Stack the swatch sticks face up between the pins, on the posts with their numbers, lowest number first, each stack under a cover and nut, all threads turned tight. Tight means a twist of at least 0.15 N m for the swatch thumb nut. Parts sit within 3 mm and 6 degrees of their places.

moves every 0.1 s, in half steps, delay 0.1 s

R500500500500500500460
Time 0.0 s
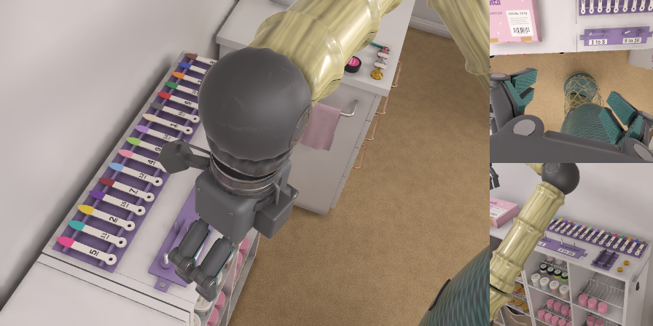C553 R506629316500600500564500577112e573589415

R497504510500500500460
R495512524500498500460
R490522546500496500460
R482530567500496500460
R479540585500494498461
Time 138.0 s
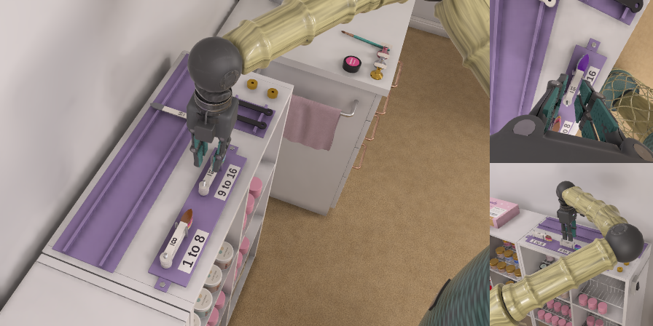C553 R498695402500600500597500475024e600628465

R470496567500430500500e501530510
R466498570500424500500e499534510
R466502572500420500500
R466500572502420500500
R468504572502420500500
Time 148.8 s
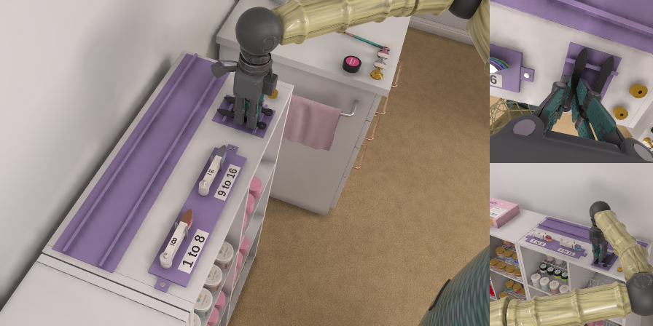C553 R517708439500600500537500593013e630648481

R498476498
R493454484500508500500
R486440465500518500500
R477448443500530500500
R468464424500542498500
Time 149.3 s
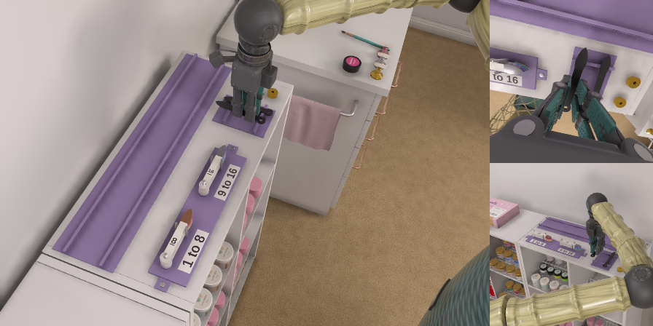C553 R515698434500600500546500589013e628643480

R461484410500550498500e429478474
R457494402500554500500e427482472
R459500398500556500500e424478466
R459500398500556502500e424476462
R457500398500556502500e424476458
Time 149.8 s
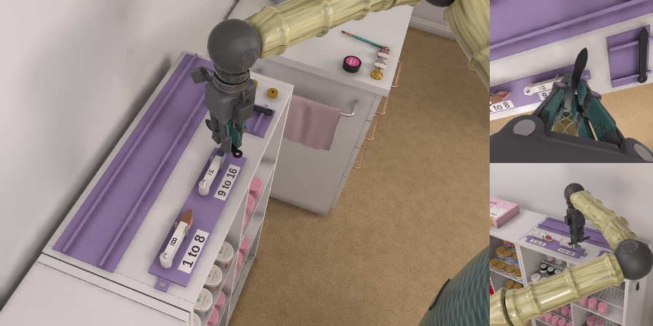C553 R505695409501600500582499557013e609635472

R457500398500558500500e422478454
R457500398500558500500e423476448
R457500398500556502500
R459500398498556502500
R459500402498556502500
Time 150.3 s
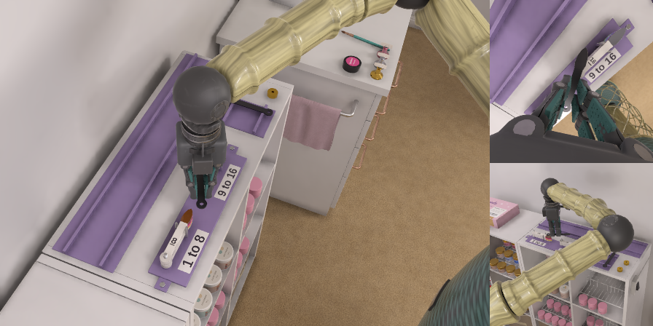C553 R493695381500600501600500506013e588628458

R463504412500550500500
R468506426500542500500
R479508447500530502500
R488510467500520502500
R493508484
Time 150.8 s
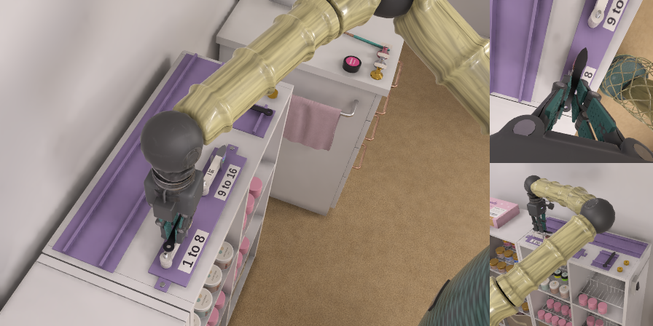C553 R485697360500600501595500468013e572623443

R496504492498504500500
hold
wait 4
R500500500
R500502500
R500506500
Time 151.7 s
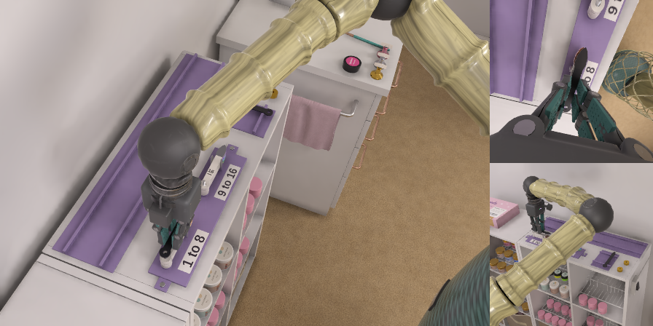C553 R484697359500600500593500464013e570623441

R500508500
R500510500
R500512500
R500512500
R500510500
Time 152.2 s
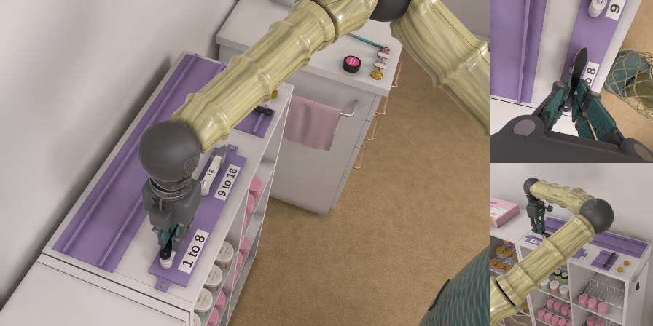C553 R484700359500600500593500464013e570625441

R500510498
R500508498
R500504500
hold
hold
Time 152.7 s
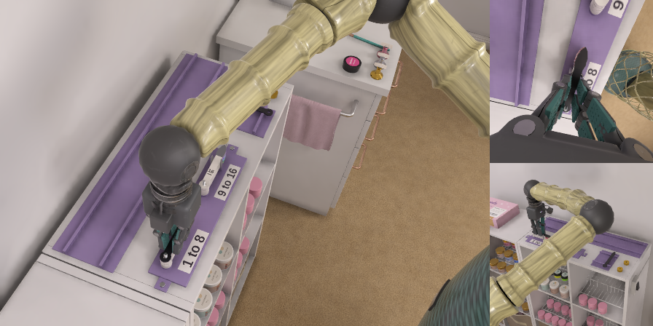C553 R484702359500600500593500464013e569626442

R500500500500500500511
hold
hold
hold
R500494500
R500480500
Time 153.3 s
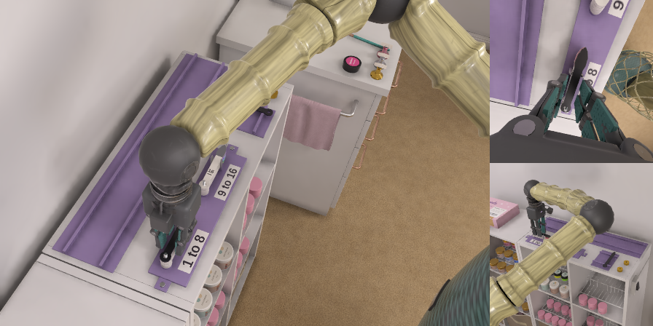C553 R484702359500600500593500464024e570626442

R502468504500498500500
R509468519500490500500
R518474541500480500500e530502532
R528482568500468500500e547512551
R535490588500456500500e563518561
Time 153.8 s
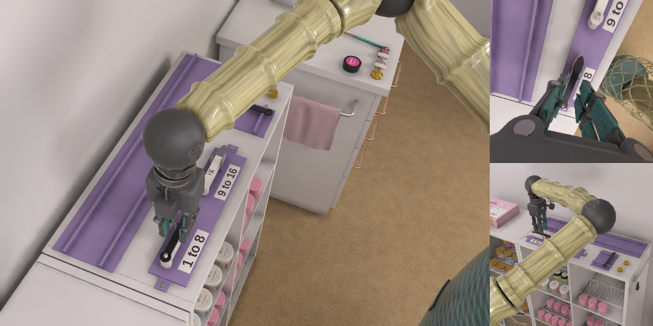C553 R486695364500600500596500472024e574624445

R543496602500448500500
R546500611500444500500
R548500615500444500500
R546500615500444498500
R546500613502442498500
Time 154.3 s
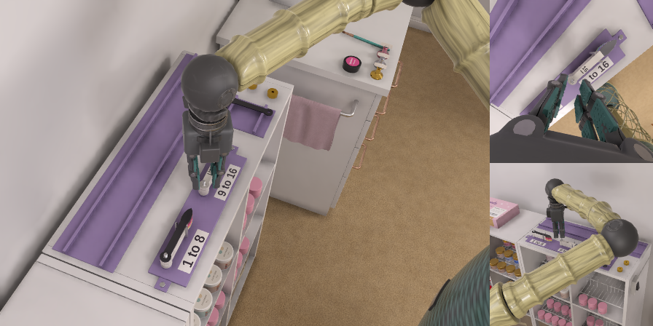C553 R497694392499600499598501520024e595630463

R546500613502442500500e586532549
R548500613500442500500
R548502615500442498500
R546504613502442498500
R542510606502446500500
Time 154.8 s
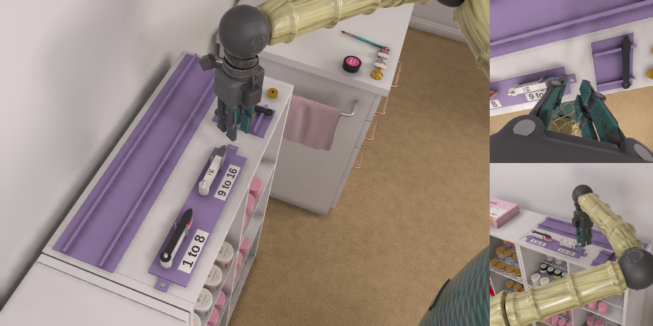C553 R511694424500600499573501568024e619638476

R539520596500452500500
R532530580500460500500e549532517
R521538555502472500500e531530512
R512540533502482500500e518522507
R507528514502490500500e512514505
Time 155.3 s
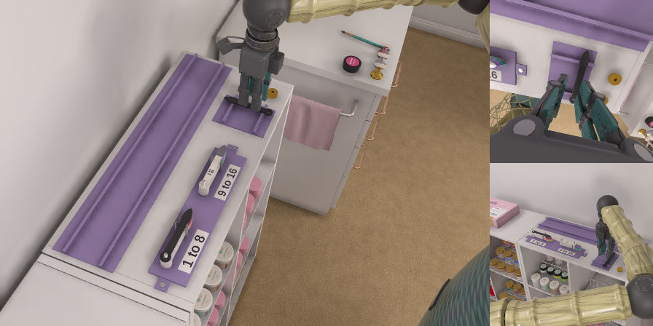C553 R520701448500600499540501592024e636646482

R504514504e504510502
hold
hold
hold
hold
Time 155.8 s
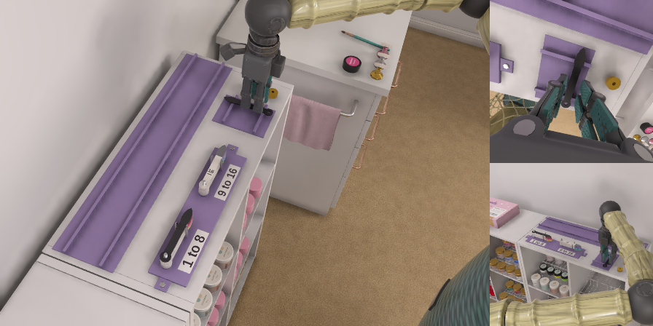C553 R521705450500600500535500594024e637648482

hold
R498510500
R498516500
R500514498
R500508498500502500495
R500504500
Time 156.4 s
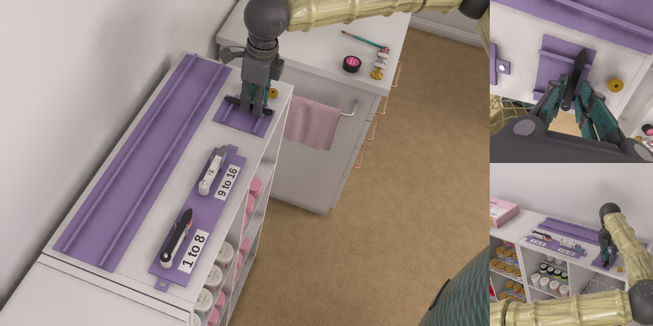C553 R521707450500600500536500593024e637649483

R500502500
hold
R500502500500498500481
hold
R498502498500500500500
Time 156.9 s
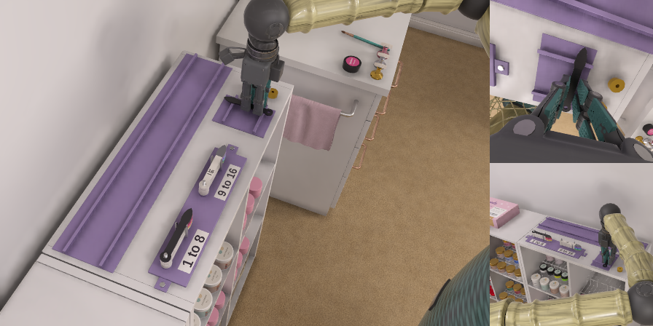C553 R521708450500600500536500593014e637649483

hold
R500500498
R500490500
R498476498500502500500
R493454486500512500500
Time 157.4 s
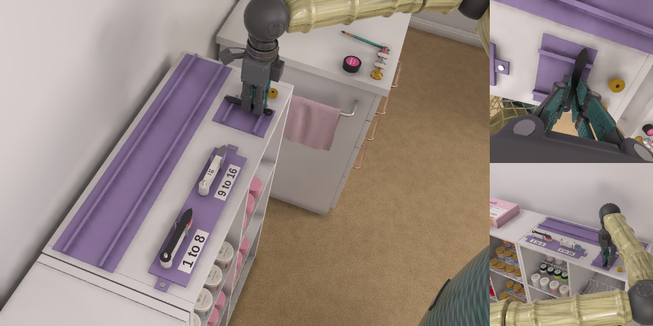C553 R521707450500600500536500593013e637649482

R488442469500524500500
R479448451500542498500
R471464434500558498500
R464484422500568500500e445478483
R461494412500576500500e439482481
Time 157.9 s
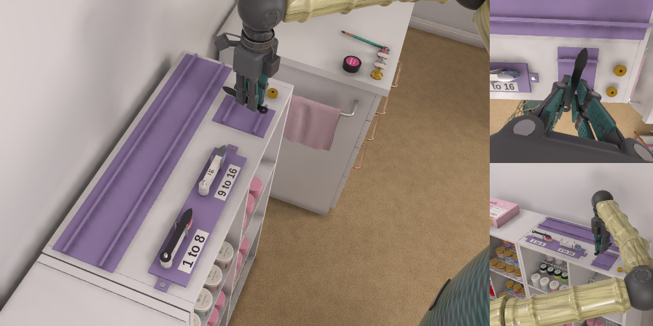C553 R517695440500600500563500578013e630640480

R461500410500580500500
R461500412500580500500
R461500412500580500500
R463500412500578502500
R466506422500568502500e443484471
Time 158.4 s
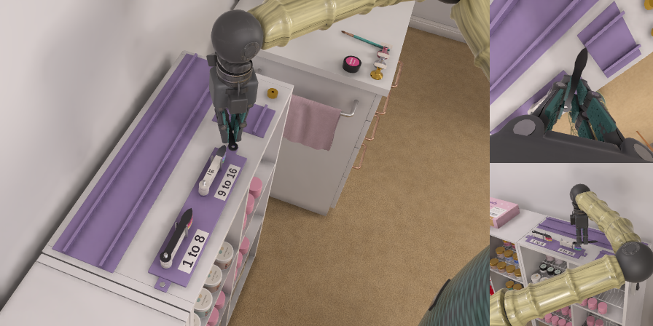C553 R506695416501600500599499515013e612633472

R471508434500558500500
R478510455498542500500
R488510469498528502500
R495506484500516502500
R498504494
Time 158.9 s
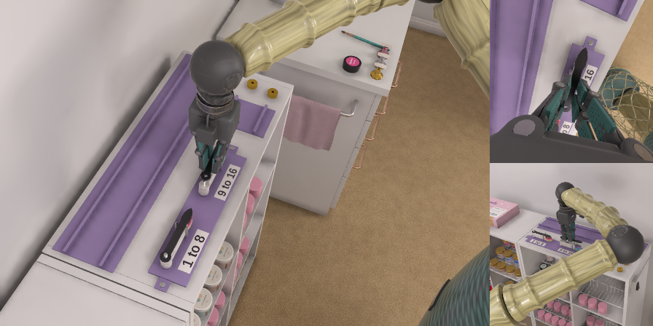C553 R499697400500600500594500467013e599630466

hold
hold
hold
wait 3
R500502500
R500506500
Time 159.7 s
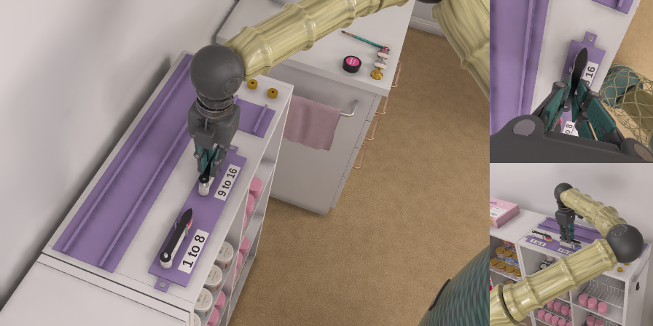C553 R499698399500600500594500465013e599629465

R500508500
R500510498
R500510498
R500512500
R500512500
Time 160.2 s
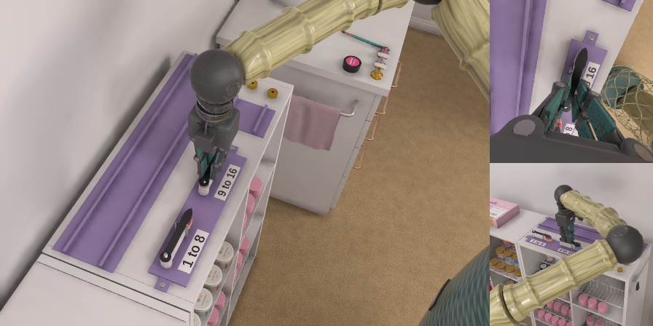C553 R499700399500600500594500465013e599630465

R500510500
hold
hold
hold
R500500500500502500511
hold
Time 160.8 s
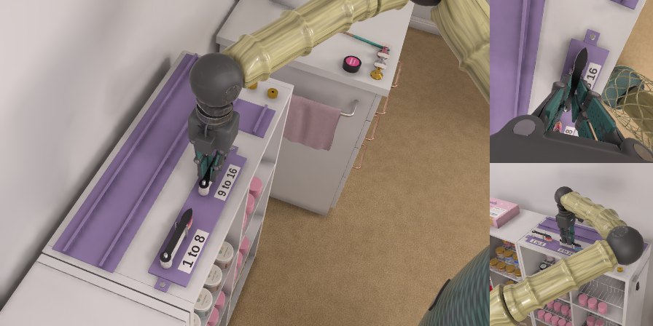C553 R499702399500600500594500465013e598631466

R500500498500500500500
R500500498
R500492500
R500478500
R506468508500494500514
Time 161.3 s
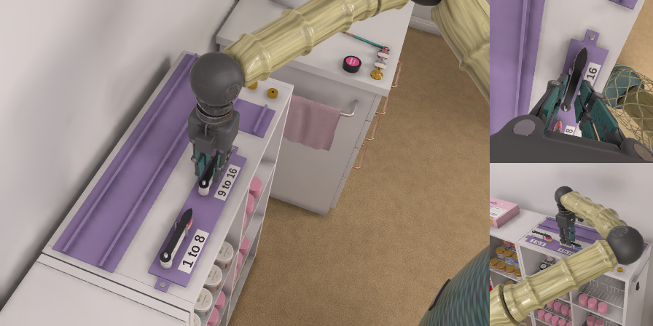C553 R499701399500600500593500464024e598631466

R513472525500482500500
R526480547500466500500
R538486572500450500500e562520535
R547490591500436500500e578530542
R555496603500426500500e586532541
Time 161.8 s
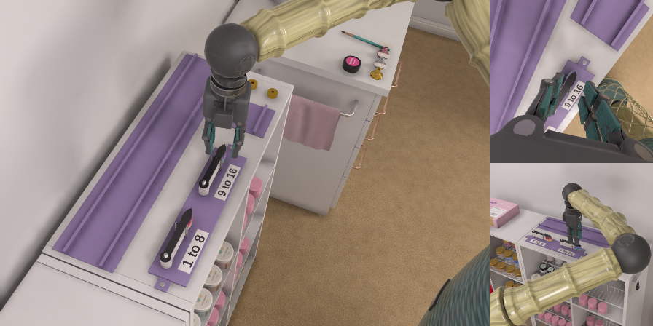C553 R505695412499600500600501495038e608631470

R558500609500422498500
R560500609500420498500
R558502609500420500500
R556504607500422500500
R553510601502428500500e575532518
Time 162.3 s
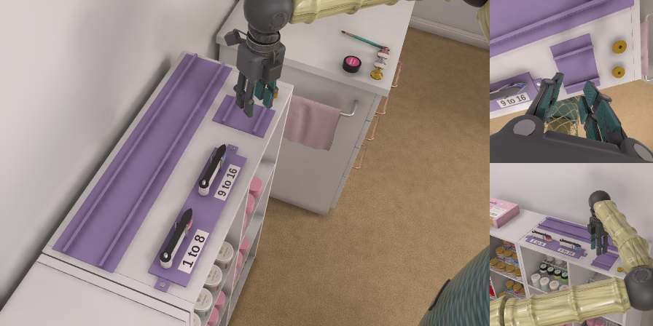C553 R521695442500600499577501564038e633640480

R545522587502436500500e565536515
R536534570502448498500
R525540549502464498500
R515538527500478500500
R507524512500488500500
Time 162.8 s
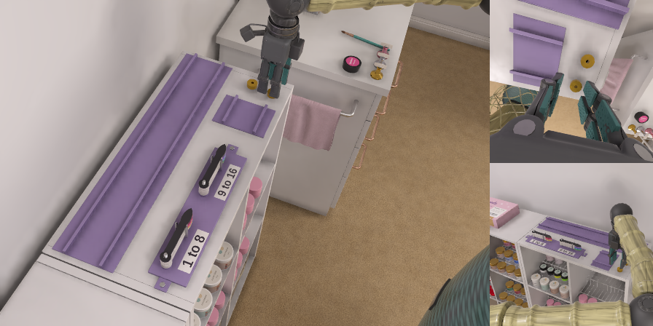C553 R532703462500600500538500592038e649648484

R504512504
hold
hold
hold
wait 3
R500510500
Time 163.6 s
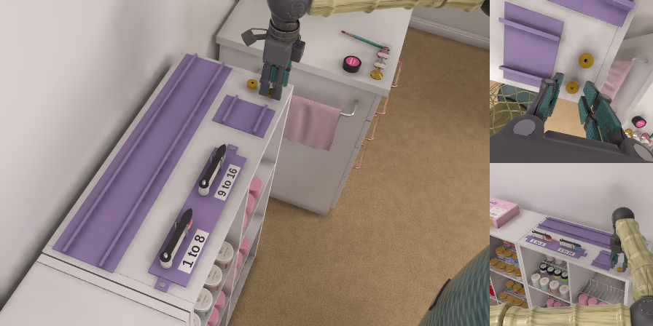C553 R533705463500600500535500594038e651649484

R502520502500500500497
R502520502
R502514500500500500465
R500508498
hold
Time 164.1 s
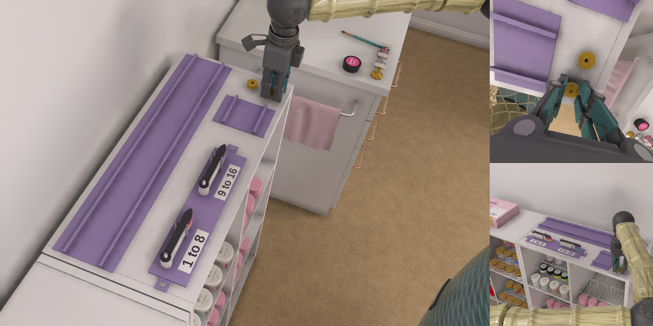C553 R533710463500600499535500594021e651651484

hold
R498498500
R498480500
R498458496
R493440482
R484434463502502500500e476476495
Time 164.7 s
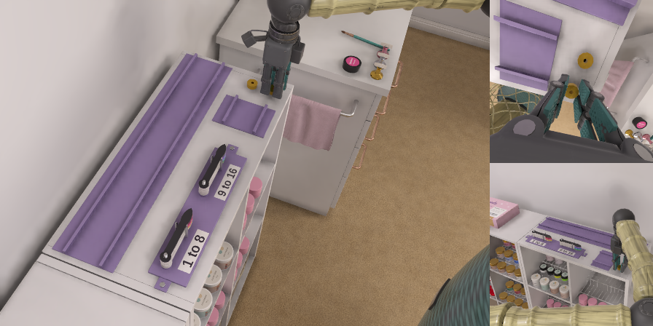C553 R533705463500600500535500594021e651649484

R469446438502506500500
R460466418500508498500
R453482401498508500500
R450494391500508500500
R450500387500508500500e417488482
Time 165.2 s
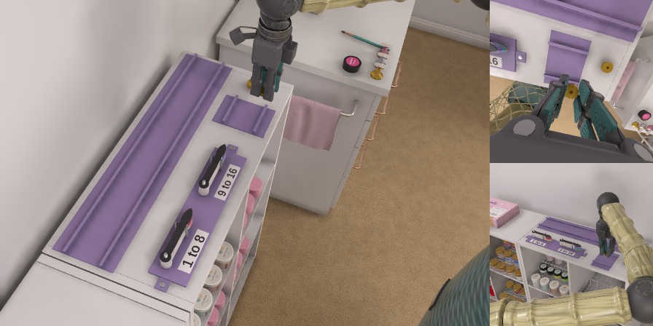C553 R524693445500600500540500592021e639642482

R448500387498508500500
R448500389498510500500
R448500389500510502500
R448500387500508502500e408488463
R450500387500508500500e408490459
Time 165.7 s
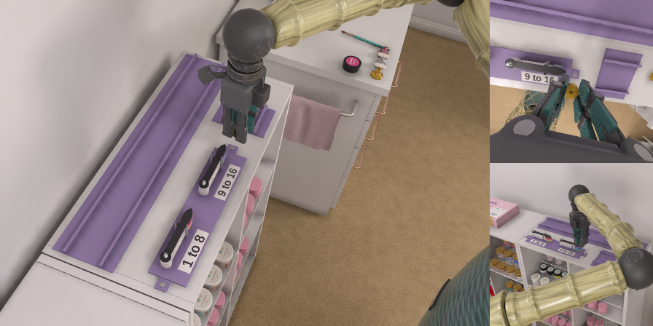C553 R510693414500600500548499588021e614637474

R450500389498510500500e408488453
R448500389498510502500e409488447
R448498387500508502500e409486441
R448500389500508500500e411488437
R448500389500508500500e413490433
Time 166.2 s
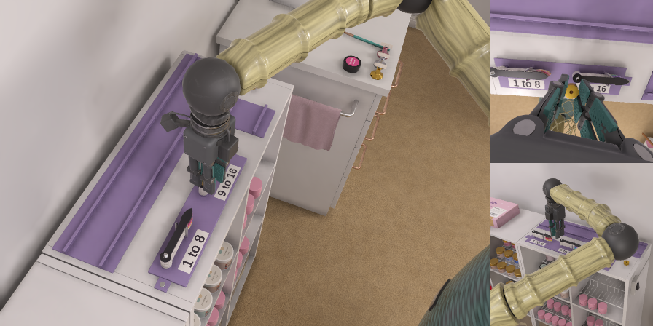C553 R496693383500600500555499583021e588633460

R450502391500508502500
R455504401498508502500
R462508420498508502500
R475510445
R484512463500502502500
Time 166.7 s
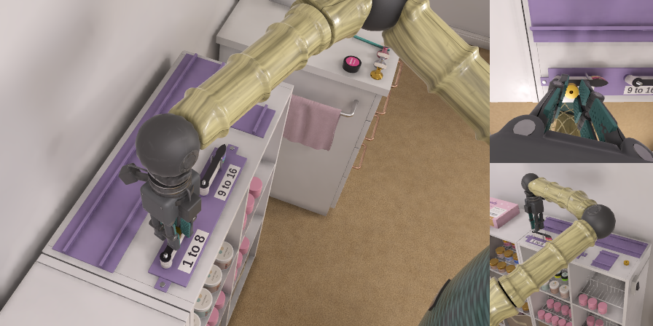C553 R483694356501600500562500579021e567631442

R491508481
R496504492
hold
hold
hold
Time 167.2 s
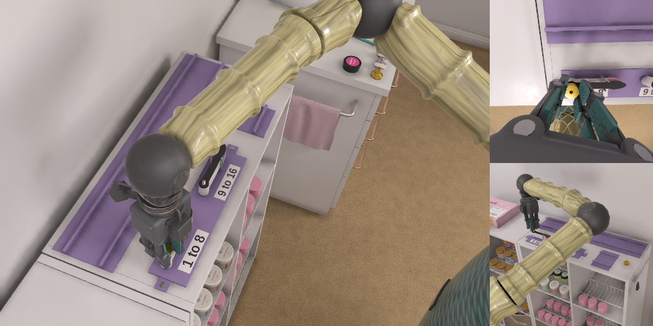C553 R481696350500600500562500578021e563631438

hold
hold
hold
R500500502
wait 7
R500502498
R500504498
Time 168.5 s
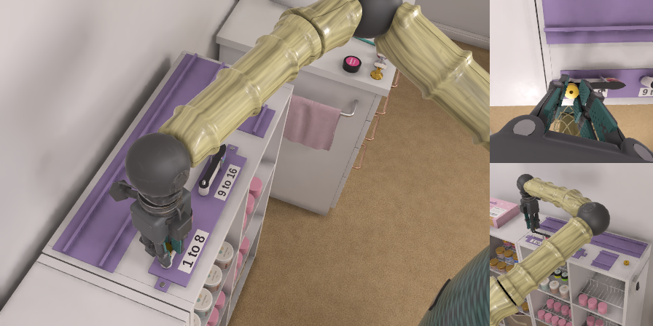C553 R481696351500600500562500578021e563631438

R500506498
R500508500
R500510500
R500508500
hold
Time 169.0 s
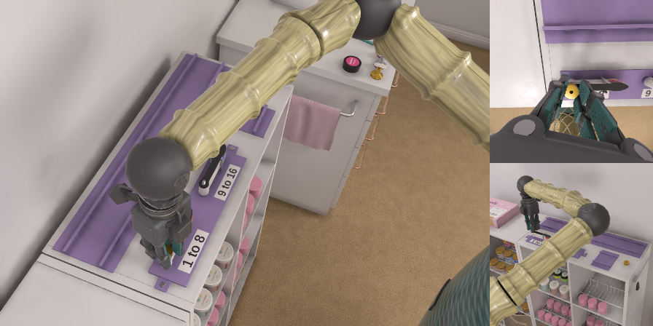C553 R481698351500600500562500578021e563632438

hold
R500502500500544500500
R500502500500586498500
R500502498500600498500
R498502498500602500500
R498502498502602500500
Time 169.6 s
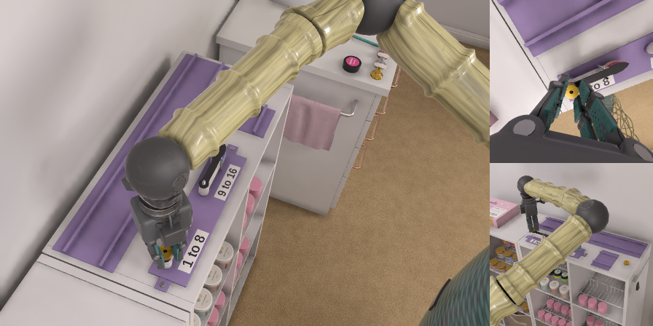C553 R481699351500600500593500538021e564628437

R498502498502604500500e503470486
R498502500500606500500
R498502500500606500500
R498502500500606500500
R498502498502606500500
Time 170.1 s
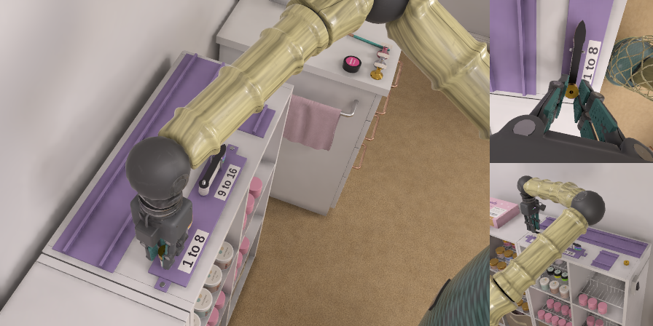C553 R481699351500600500582500443021e565619433

R498502500502606498500
R498502500500606500500
R498502500502606500500
R498502500502608500500
R498502500502610500500
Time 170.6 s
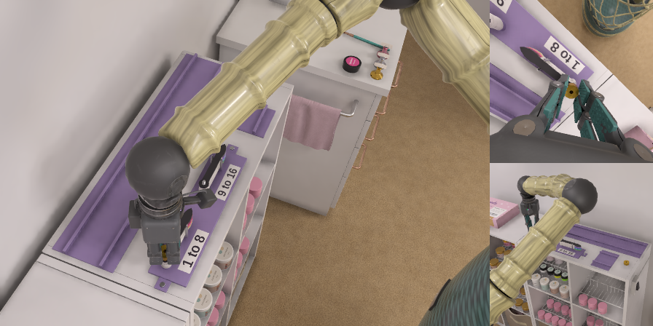C553 R481699351500600500496500400021e567607427

R498502500502610500500
R498502500502610500500
R498502500502612500500
R498502500502614500500
R498502500502616498500e508440430
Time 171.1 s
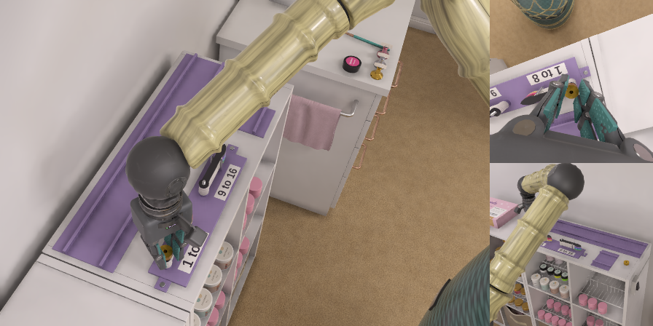C553 R481699351500600499411500454021e570593416

R498502500502616498500
R500500500502616498500
R500500500502616498500
R498500500502594498500
R498500500502548498500
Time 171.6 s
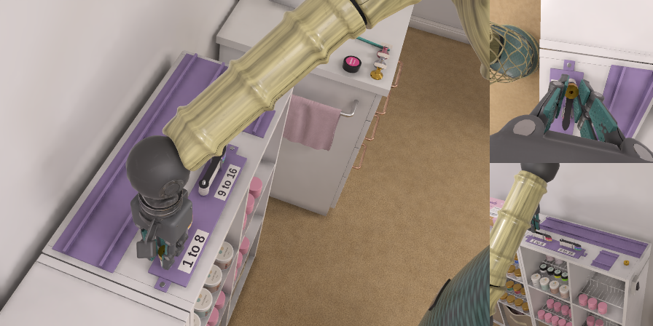C553 R481699351500600499419501559021e572579398

R498500500502514500500
hold
hold
R498500500502498500512
hold
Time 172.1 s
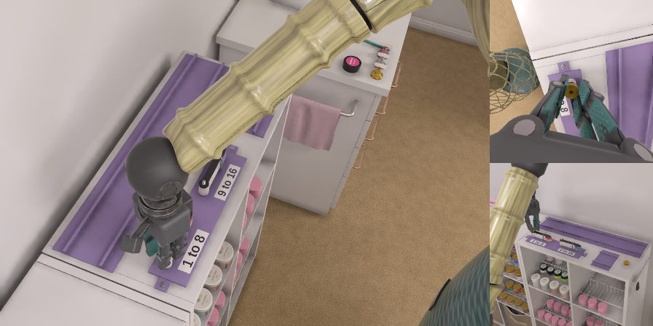C553 R481699351500600499434501575021e573576393

hold
hold
R502500500500478500500
R502500500500434500500
R500500500498402500500
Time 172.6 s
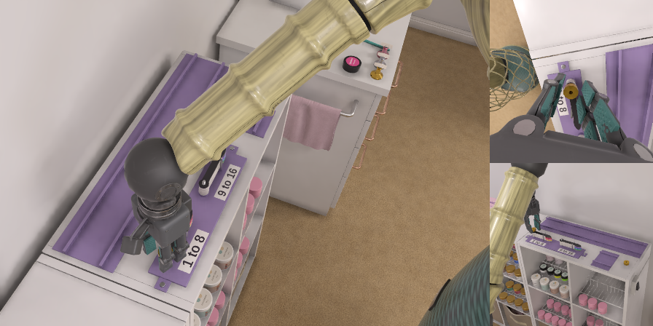C553 R481699350500600500429500570033e572577394

R500500502498394500500
R500500500500392500500
R500500498500392500500
R500502498498392500500
R500502500498392500500e493550550
